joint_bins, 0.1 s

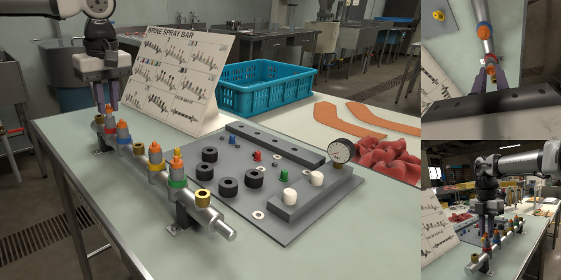R joints -92 96 87 121 89 92 69, 593 238 127, 0 10 -100, -99 13 1, 20. Torso joints 680. Base. Camera 262 -335 351, 70 56 -45, 63 -78 1

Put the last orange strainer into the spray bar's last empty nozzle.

128 127 130 128 130 127 128 32 128 128 128 128
